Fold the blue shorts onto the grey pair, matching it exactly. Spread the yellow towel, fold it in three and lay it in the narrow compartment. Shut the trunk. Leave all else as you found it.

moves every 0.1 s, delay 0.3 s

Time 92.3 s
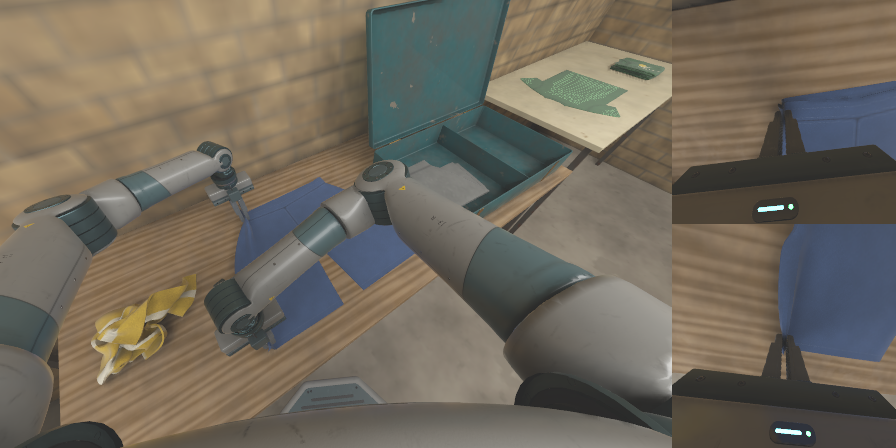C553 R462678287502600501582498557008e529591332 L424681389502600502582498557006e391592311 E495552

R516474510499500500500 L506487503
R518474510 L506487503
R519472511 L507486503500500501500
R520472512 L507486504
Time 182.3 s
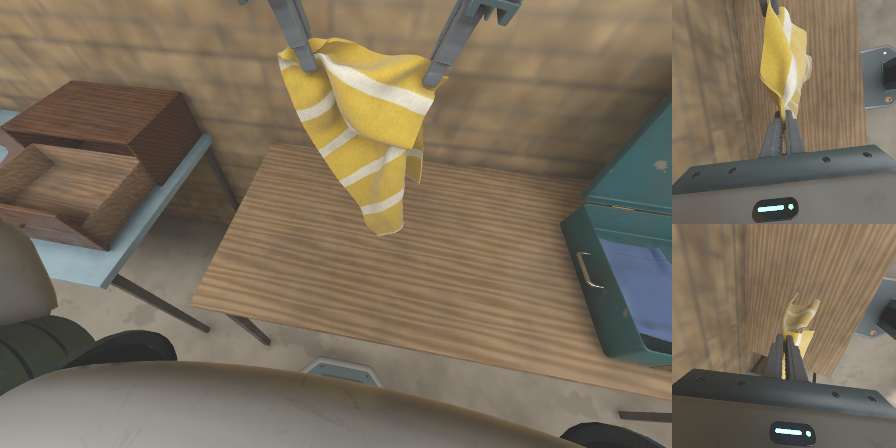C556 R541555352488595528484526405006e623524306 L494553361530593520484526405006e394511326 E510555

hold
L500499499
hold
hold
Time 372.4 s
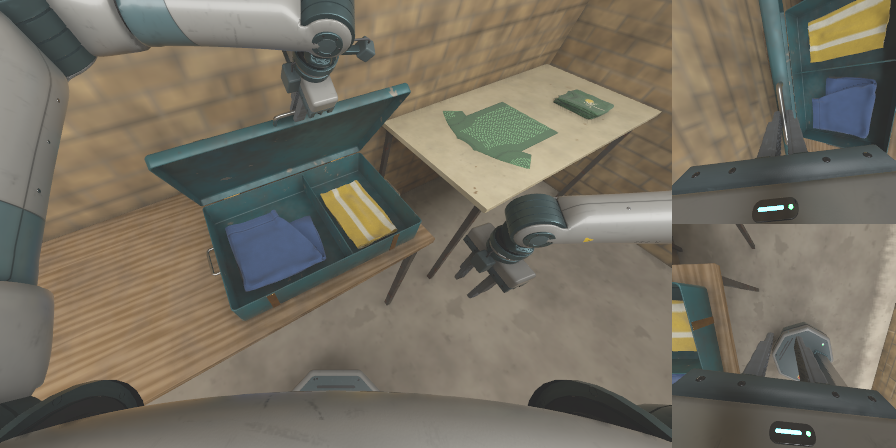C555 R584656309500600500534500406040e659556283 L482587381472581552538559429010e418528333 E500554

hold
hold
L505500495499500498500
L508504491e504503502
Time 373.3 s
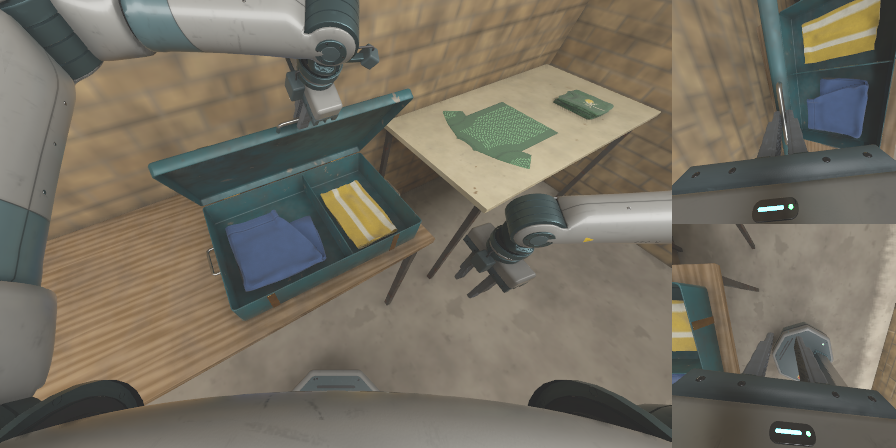C555 R584655309500600500534500406040e659556283 L484589378473582551539558428010e419529333 E500554

L516522475498500497500e511511505
L518526473498500497500e513515506
L519529471497500497500e515518507
L519532470497500497500e515523508
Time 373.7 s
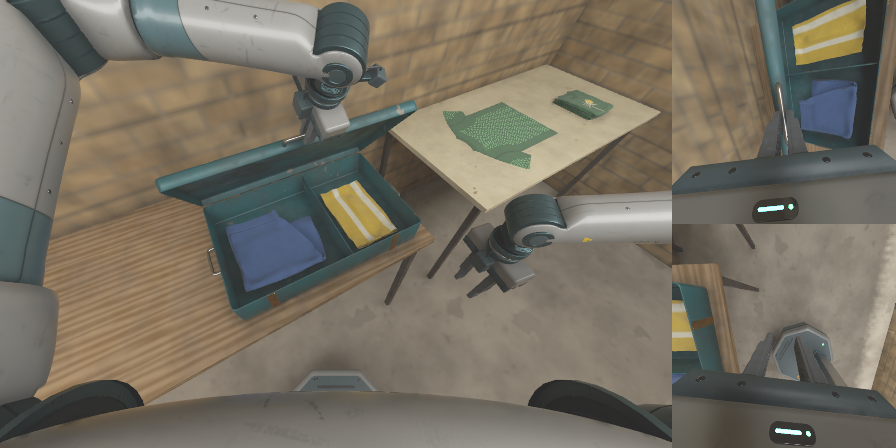C554 R584656309500600500534500406040e659556283 L488595372474583549539556427010e422528334 E500554

L519535470497500497500e517525508
L519538470497500497500e517528508
L519540470497500497500e519529507
L518542471497500497500e519531506
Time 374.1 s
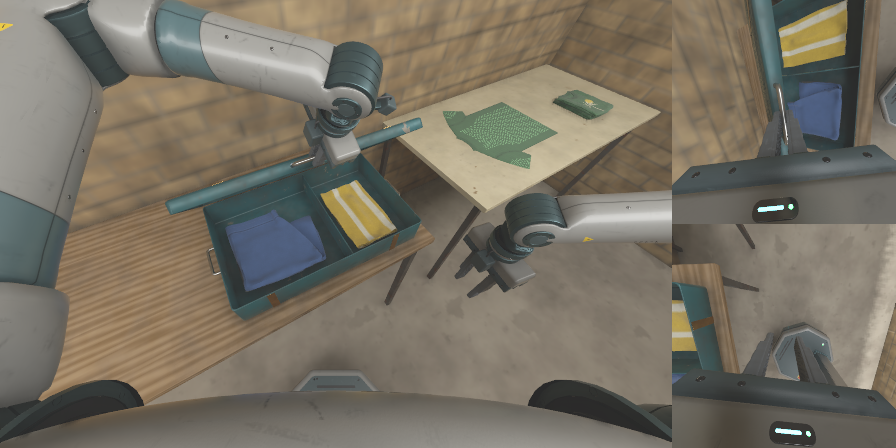C554 R584655309500600500534500406040e659556283 L493604363475585546540553425010e426533336 E500554

L518544472497500497500e520532505
L517546474496501497500e518535504
L516546476e518538503
Re499497502 L515551478496500497500e516538502
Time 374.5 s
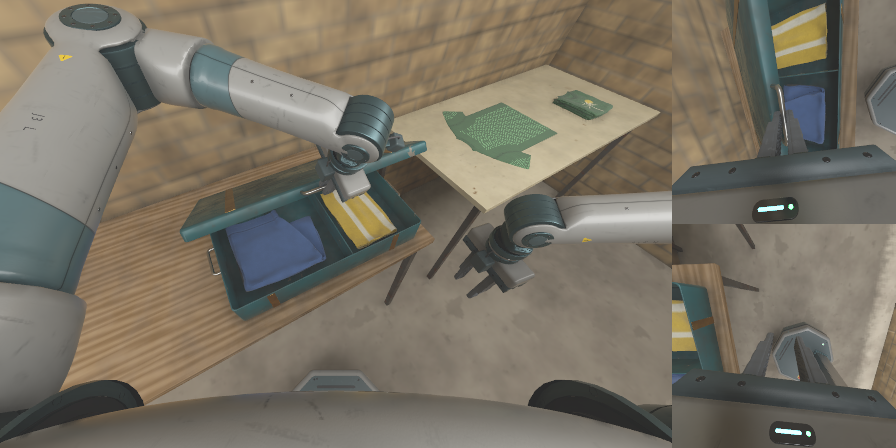C554 R584656309500600500534500406040e658556284 L498617353477587544542549424010e432542338 E500554

L514548479
L513547482496500498500
L512545484497501498500
L511545486497501497500
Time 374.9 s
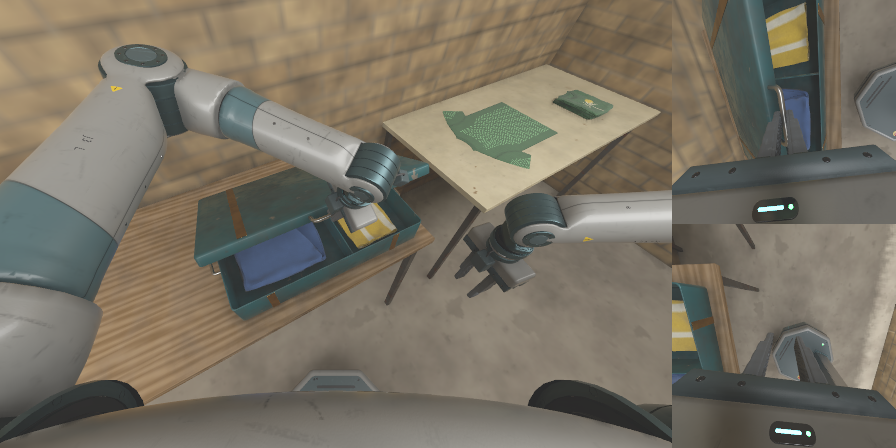C554 R584655309500600500534500406040e659556284 L503632344479589540543545422010e438553340 E500554

L509544488497501497500
L508541489
L507539491497501498500
L506536493e505527495
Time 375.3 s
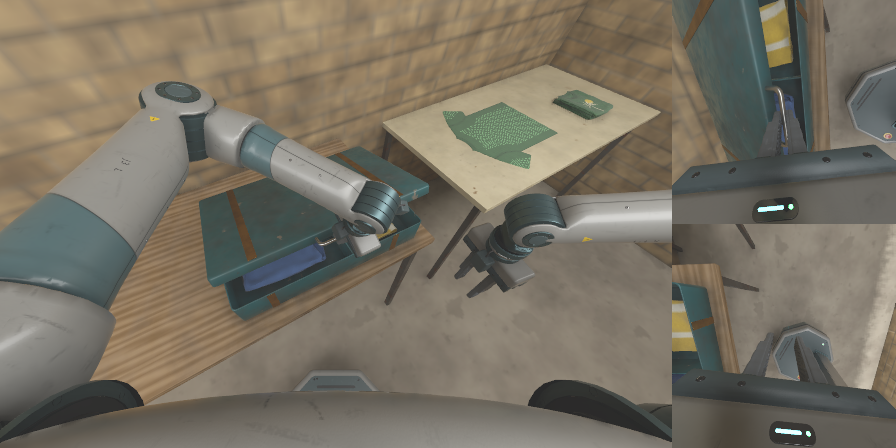C554 R584656309500600500534500406040e658556284 L507649338480591537543542420010e442565339 E500554

L506532494497501498500e503523495
L505528496e503521495
L504525497e499524494
L504521497499501499500e499523494
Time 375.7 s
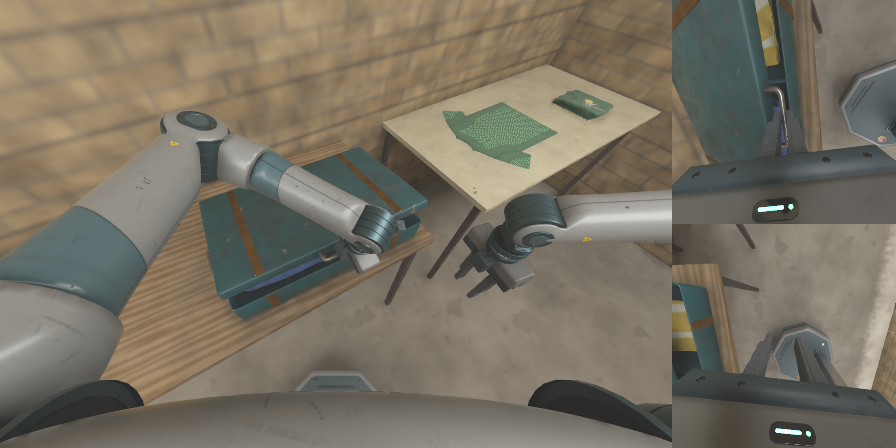C554 R584656309500600500534500406040e658556284 L508663335482592534544538419010e444576338 E500554

L503517498499501499500e499518495
L503510499e500510497
Le501504499
hold
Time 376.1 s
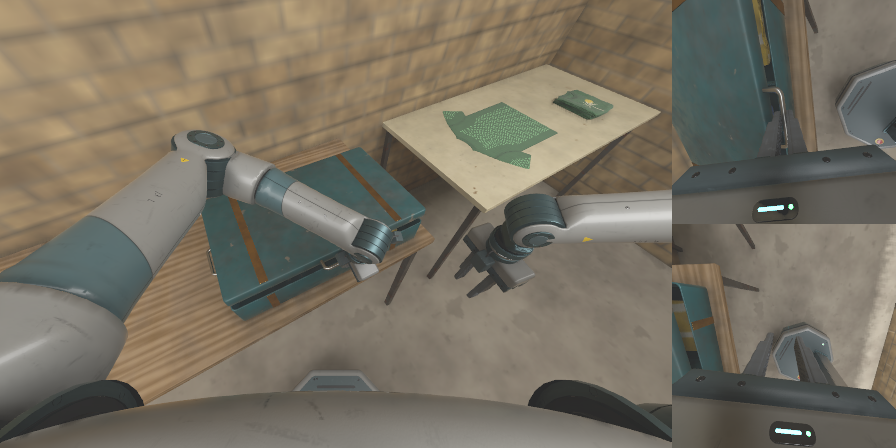C554 R584656309500600500534500406040e658556284 L509672334483593532545536418010e444584336 E500554

hold
hold
hold
L501498500
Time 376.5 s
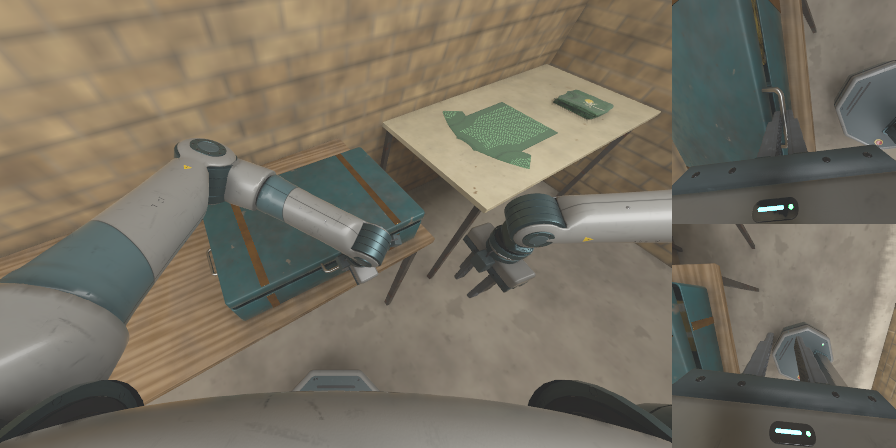C554 R584655309500600500534500406040e658556283 L509675333484593532545536418010e443586335 E500554

L500500500
L498502500499501500500
L497504500
L497504500
L499495499500500500500
hold
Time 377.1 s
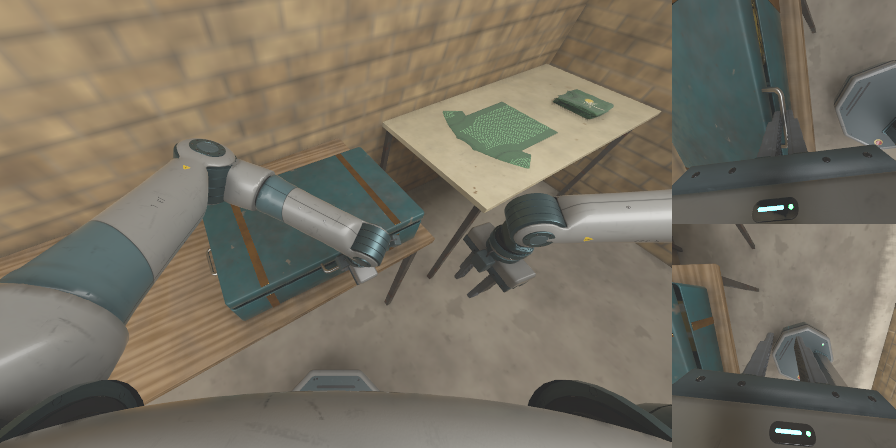C554 R584655309500600500534500406040e658556284 L509676333484594531545535418010e442586335 E500554

hold
hold
hold
hold
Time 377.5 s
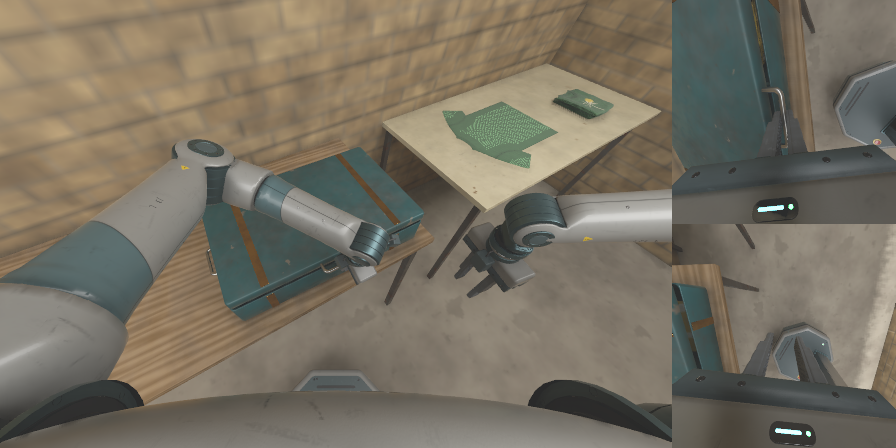C555 R584655309500600500534500406040e658556283 L509675333484594531545534418010e442586335 E500554

hold
L499499498
L499501498
L499503498
L499504498
L499504498
L499504498
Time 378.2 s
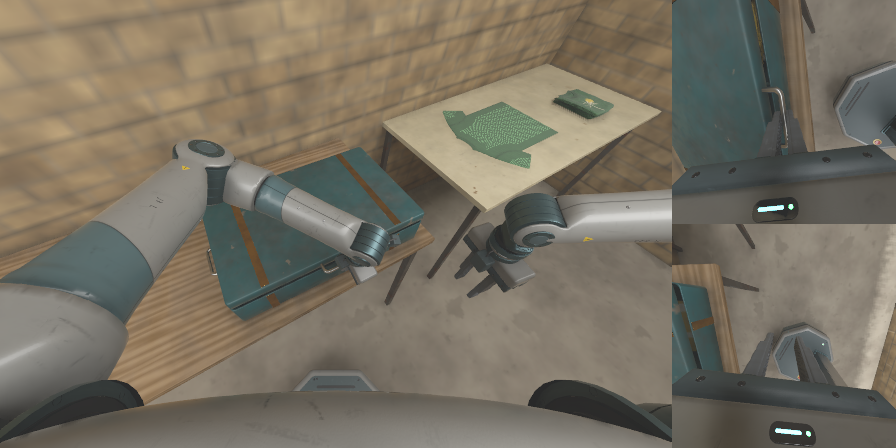C555 R584655309500600500534500406040e658556283 L509676333484594531545535418010e442586335 E500554

L499506499
L499506499
L499505499
L499504499
